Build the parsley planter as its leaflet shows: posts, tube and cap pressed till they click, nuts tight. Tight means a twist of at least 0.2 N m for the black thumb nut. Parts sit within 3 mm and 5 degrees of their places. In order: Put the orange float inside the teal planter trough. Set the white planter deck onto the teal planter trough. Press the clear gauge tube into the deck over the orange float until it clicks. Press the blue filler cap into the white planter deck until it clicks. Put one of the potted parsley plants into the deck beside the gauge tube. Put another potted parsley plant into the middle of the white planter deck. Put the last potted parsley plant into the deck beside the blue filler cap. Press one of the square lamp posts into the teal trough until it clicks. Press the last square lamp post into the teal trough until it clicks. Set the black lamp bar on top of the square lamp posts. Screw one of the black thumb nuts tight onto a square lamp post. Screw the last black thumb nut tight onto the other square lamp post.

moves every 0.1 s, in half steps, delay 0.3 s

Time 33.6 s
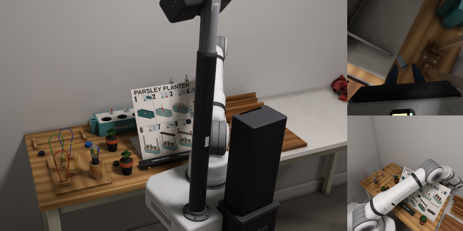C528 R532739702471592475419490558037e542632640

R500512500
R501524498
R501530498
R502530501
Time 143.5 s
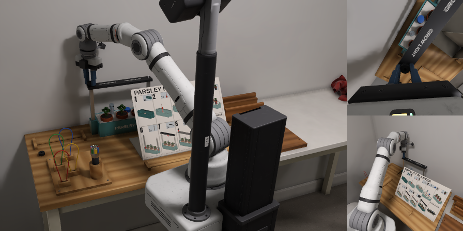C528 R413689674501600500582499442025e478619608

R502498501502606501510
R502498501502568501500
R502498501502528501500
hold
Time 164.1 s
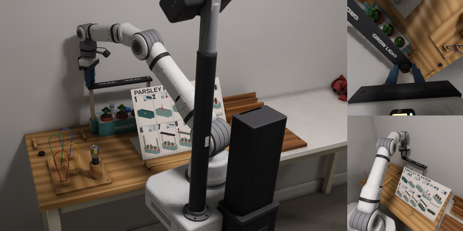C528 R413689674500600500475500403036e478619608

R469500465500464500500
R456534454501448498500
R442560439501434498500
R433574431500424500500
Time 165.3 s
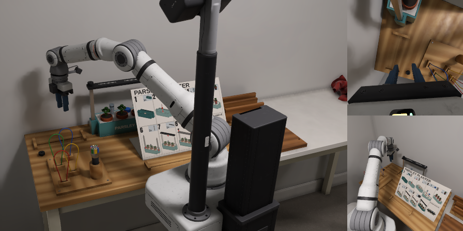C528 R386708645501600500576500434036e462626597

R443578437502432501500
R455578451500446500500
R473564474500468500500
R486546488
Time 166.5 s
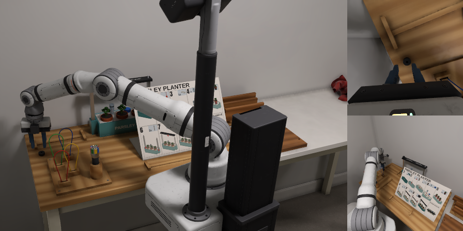C528 R365739622500600500599500513036e446649588

R505542504
R502538501
R502526501
R500512500
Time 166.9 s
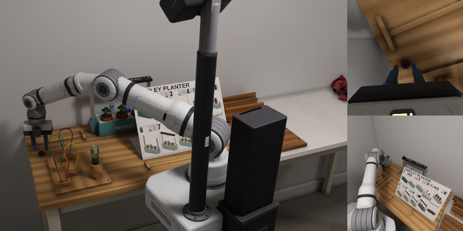C528 R367744623500600500599500513036e446650589

hold
hold
R501498498500500500464
hold
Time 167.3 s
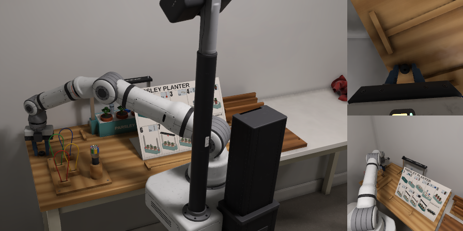C528 R367749623500600500599500513036e446654590

hold
hold
hold
hold
hold
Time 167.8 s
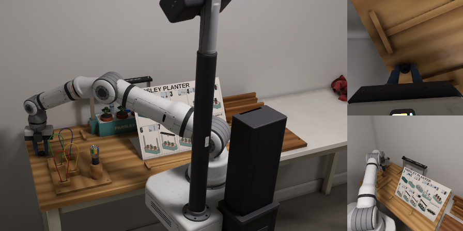C528 R367749623500600500599500513026e446653590

hold
R502480501
R503456503500498500500
R512426505502492501500
R526410509500484500500
R552404519500472500500
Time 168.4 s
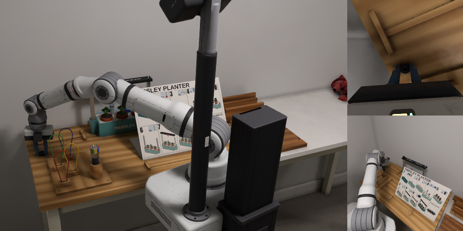C528 R367748623500600500599500513025e446653590

R576410529501458498500
R591420536501448498500
R598428540500442497500
R602436541500440497500
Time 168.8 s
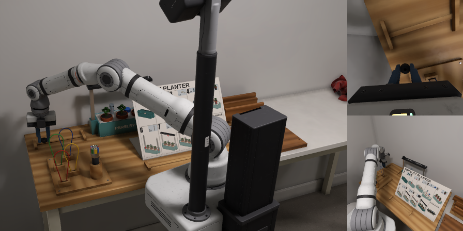C528 R372731626499600500597501524025e452638589

R602436541501440498500
R602436541501440498500
R602436544500438497500
R601440548500438497500
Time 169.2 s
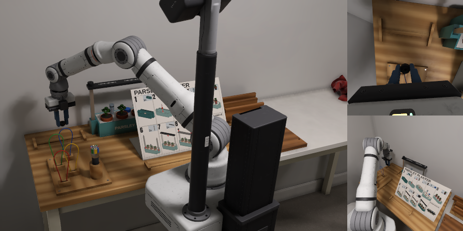C528 R392716634500600500580500560025e466618591

R602442554501436498500
R601446558501436498500
R598450564500434497500
R596454570500434497500
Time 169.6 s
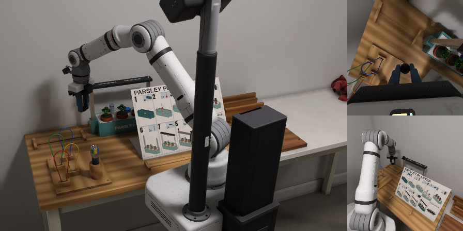C528 R413703643500600500546500589025e481605592

R593456573501434498500
R592460577501432498500
R591464581501432498500
R587468586501432498500
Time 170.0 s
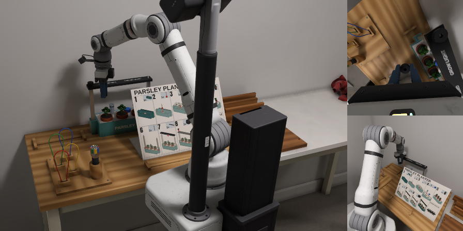C528 R433692656500600500501500600025e494598594

R584470589501432498500
R584472589501432498500
R583474588501432498500
R577474582501438498500
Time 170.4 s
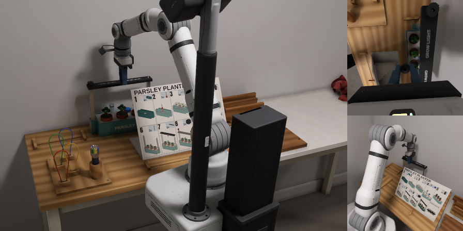C528 R452684673500600500454500589025e502597599

R568478572501446498500
R549484553501460498500
R531490535500474500500
R514494515500486500500
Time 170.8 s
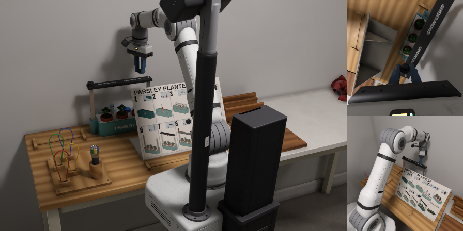C528 R469678691500600500418500557025e508601609

hold
hold
hold
R502516501
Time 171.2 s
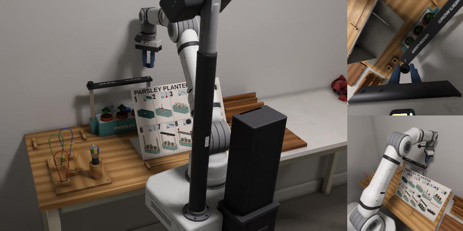C528 R476676700500600500408500539025e510604614

R500534503
R500542503
R499538502
R500532500
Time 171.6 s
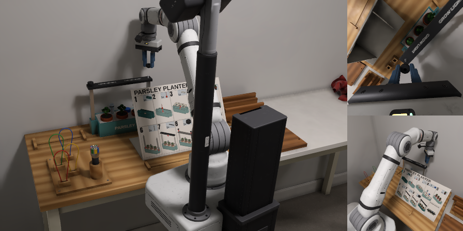C528 R476677700500600500408500538025e510604614

R500526500
R500524500
R500524500
R500526500
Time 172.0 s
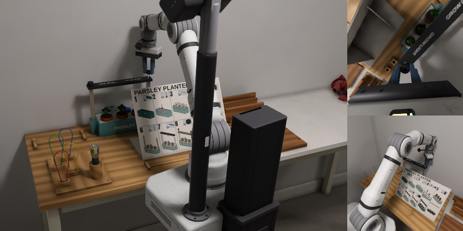C528 R476685700500600500408500538025e510606615

hold
R500526500
hold
R500522500
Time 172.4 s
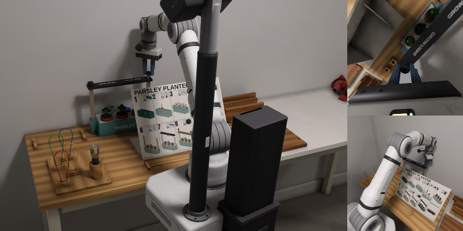C528 R476686700499600501408499538025e510606615

R500508500
R498490499
R500468497
R501448498
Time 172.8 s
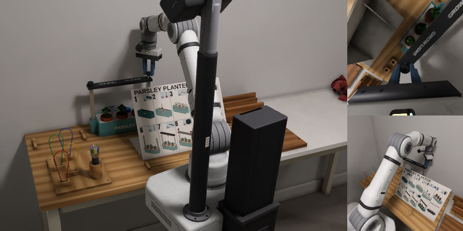C528 R476686700499600501408499538025e510606615

R501450498
R500464500
R500480500
hold
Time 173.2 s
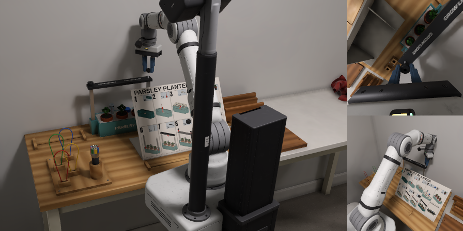C528 R476681700500600500408500538025e510605615

hold
hold
R498518499
R498534499
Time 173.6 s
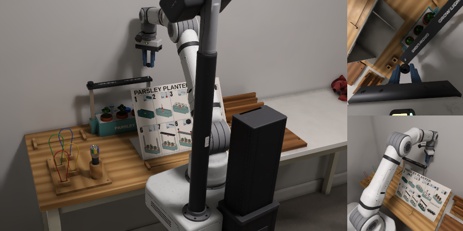C528 R476676700500600500408500538025e510605614

R498542499
R498538499
R498534499
R500528500
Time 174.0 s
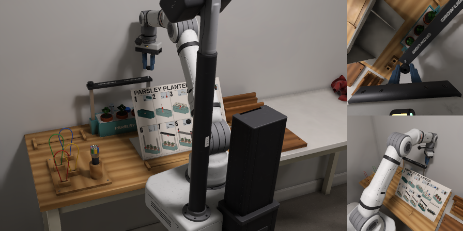C528 R476680700500600500408500538025e510605614

R500524500
R500518500
R502516501
hold
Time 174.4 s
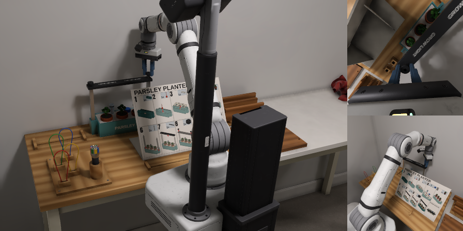C528 R476687700500600500408500538025e509606615

hold
R502506501
R502502501500508500500
R502502501500546500500
R502502501500586500500
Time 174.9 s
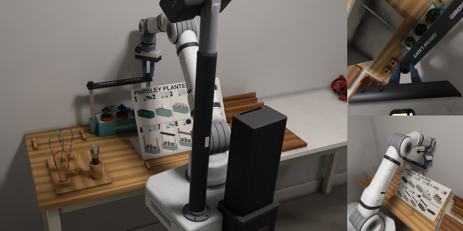C528 R476688699500600500408500538025e509606616

R502502501500608500500
R502502501499614502500
R503502500500616503500
R503502500500616503500
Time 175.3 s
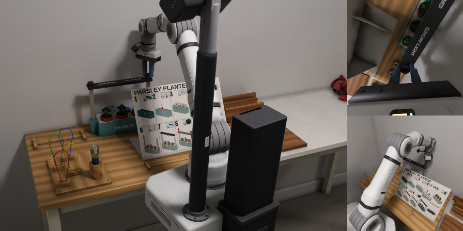C528 R476688699500600500424500564025e509606615

R503502500500614500500
R503502500500614500500
R501502498499614502500
R501502498499616502500
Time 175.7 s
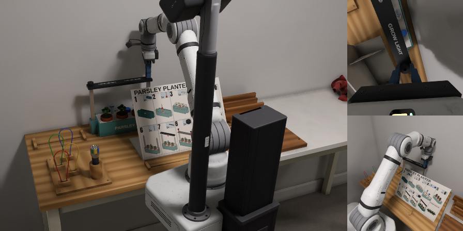C528 R476688699500600500495500600025e509606615

R501502498499616502500
R501502498499614502500
R501502498499614502500
R501502498500614503500
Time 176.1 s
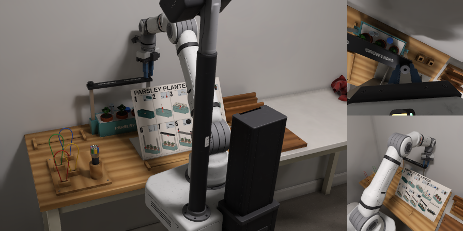C528 R476688699500600500569500572025e509606615

R501502498500614503500
R498502499500614503500
R498502499500616503500
R498502499500616503500
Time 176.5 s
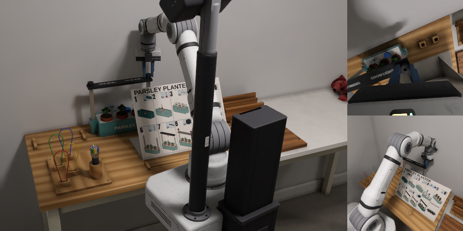C528 R476688699501600500600499499025e509606615

R500502500500614503500
R500502500500614503500
R500502500500614503500
R500502500500608503511
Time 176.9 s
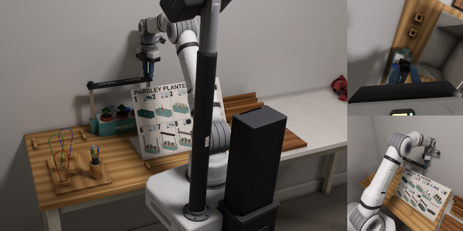C528 R476688699501600500567499426025e509606615

R500502500502570501500
R500502500502528501500
hold
R500498500500500500500
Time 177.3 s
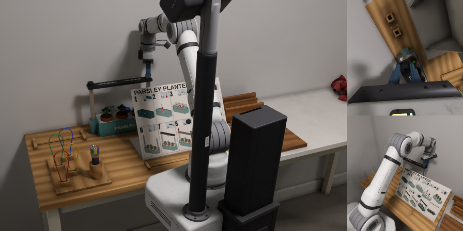C528 R476688699500600500494500400027e509606616

hold
hold
hold
R501498498500454500500
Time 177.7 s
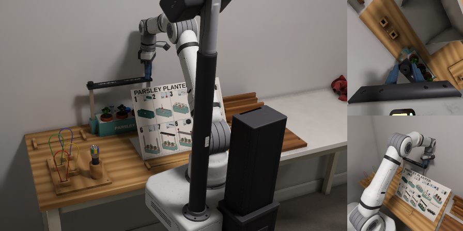C528 R476689699500600500482500402036e509606615

R501500498500406500500
R500500500500384500500
R500498500501384498500
R500498500501384498500
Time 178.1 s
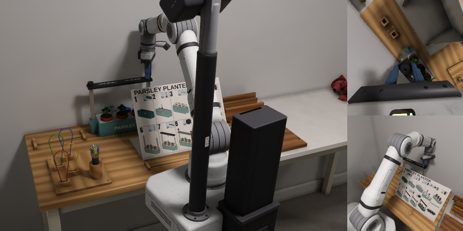C528 R476689699500600500493500400036e509606615

R501498498501382498500
R501500498498382499500
R500500500498384499500
R500500500500384500500
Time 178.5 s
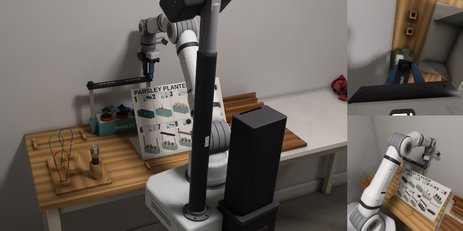C528 R476688699500600500570500428036e509606615

R500498500501384498500
R501498498501384498500
R500500500501382498500
R500500500500382500500
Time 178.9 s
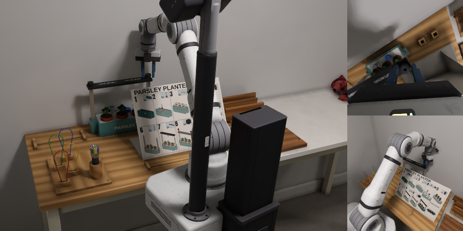C528 R476689699500600500600500504036e509606615

R500498500500384500500
R500498500501384498500
R500500500501384498500
R500500500501382498500
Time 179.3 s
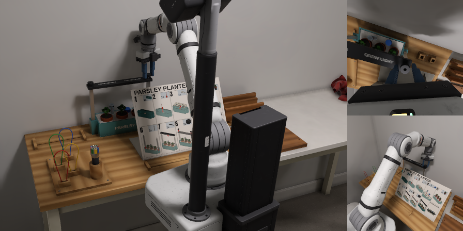C528 R476688699500600500563500578036e509606615

R500500500501390498500
R500498500501430498500
hold
R501500498500496500500
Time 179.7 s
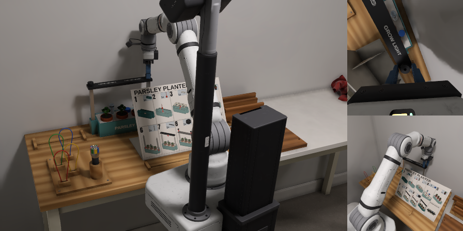C528 R476688699500600500484500599036e509606615

hold
R500500500
hold
hold
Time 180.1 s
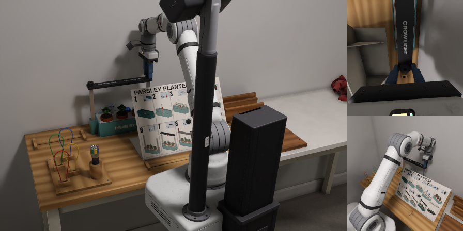C528 R476688699500600500454500589036e509606615

R501498498500500500483
hold
hold
R500500500
hold
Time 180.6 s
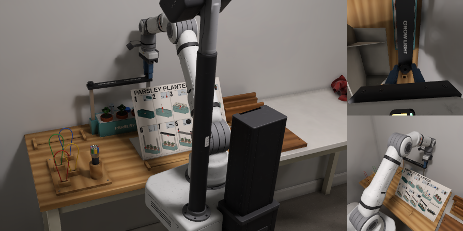C528 R476688699500600500454500589035e509606615

hold
R500500500500508500493
R500500500500546500504
R500500500499590502500
R500500500499612502500
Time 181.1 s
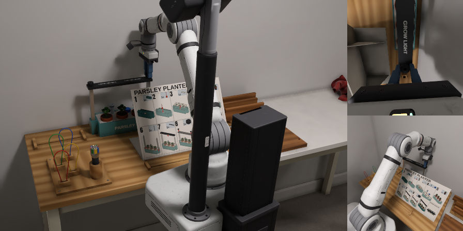C528 R476688699500600500454500589025e509606615

R500500500499616502500
R500500500499616502500
R500500500499618502500
R500500500499618502500
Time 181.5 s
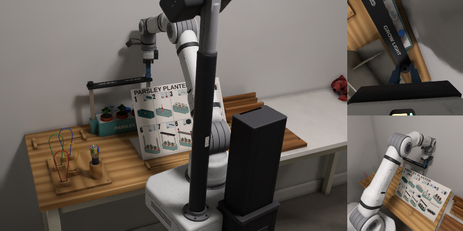C528 R476688699500600500506500600025e509606615

R500500500500616503500
R500500500500616503500
R500500500500618503500
R500500500499618502500
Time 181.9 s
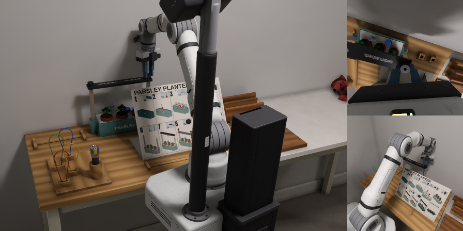C528 R476688699500600500578500562025e509606615

R500500500499616502500
R500500500500616503500
R500500500502618501500
R500500500502618501500
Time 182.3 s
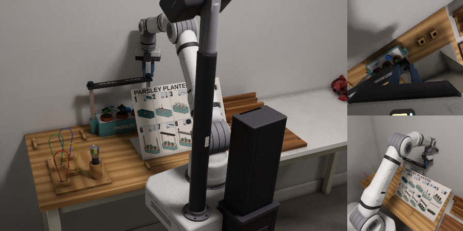C528 R476688699500600500598500483025e509606615

R500500500500616503500
R500500500500616503500
R500500500502610501510
R500500500500570500500
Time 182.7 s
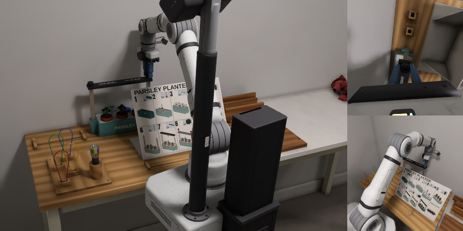C528 R476688699501600500552499415025e509606615

R500500500500528500500
hold
R500498500502492501500
R501498498502452501500
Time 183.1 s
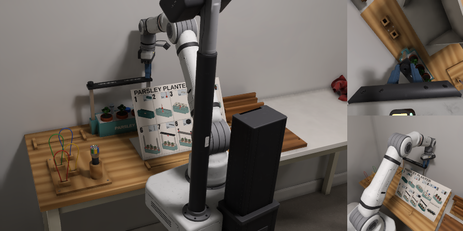C528 R475688699500600500484500401033e509606615

R501498498501410498500
R500500500500388497500
R500500500498384499500
R500500500500382500500
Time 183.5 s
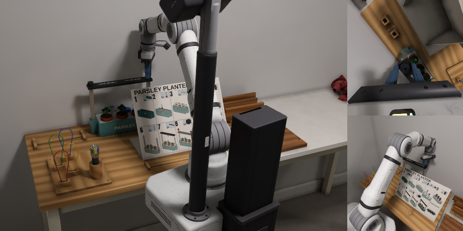C528 R476688699500600500495500400035e509606615

R500498500500382500500
R500498500501384498500
R500502500501384498500
R501500498500382500500
